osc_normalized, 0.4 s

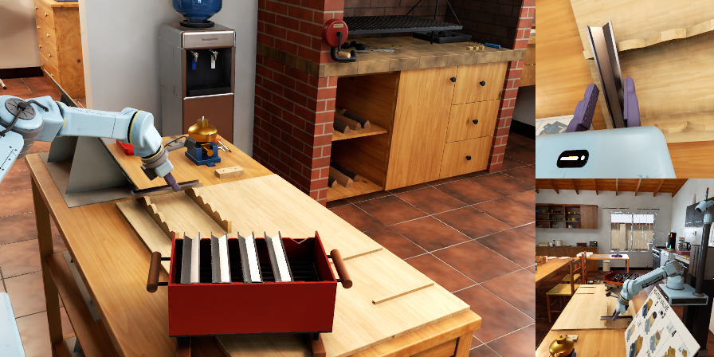R 619 497 58, 50 0 -87, 0 -100 0, 38. Base. Camera 123 -796 657, 47 79 -38, 87 -50 4

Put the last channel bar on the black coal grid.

[0.004, 0.010, -0.050, -0.008, -0.007, 0.009, -0.06, 0.000, 0.000, 0.000]
